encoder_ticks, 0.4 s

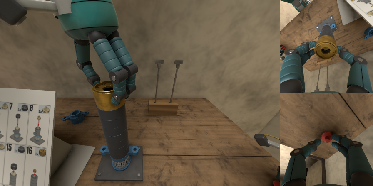R joints 47 80 -76 120 60 -70 110, 287 -380 29, -8 -19 -98, 65 -76 9, 28, tips 0 -23 145, 12 22 147, -12 22 147. L joints 105 53 -85 124 93 -74 -32, 361 62 273, 8 -7 -99, 57 82 -1, 49, tips 0 34 145, 12 -33 146, -12 -33 146. Torso joints 475. Base. Head 0 29. Camera 199 0 354, 88 0 -48, 0 -100 0
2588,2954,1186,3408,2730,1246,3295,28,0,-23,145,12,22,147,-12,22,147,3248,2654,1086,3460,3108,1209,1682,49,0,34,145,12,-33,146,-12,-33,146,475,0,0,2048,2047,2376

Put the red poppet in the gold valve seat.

2590,2955,1188,3407,2733,1245,3293,22,0,-15,145,12,14,146,-12,28,147,3247,2653,1084,3459,3106,1209,1682,35,0,17,141,12,-20,144,-12,-21,144,475,0,0,2048,2047,2376
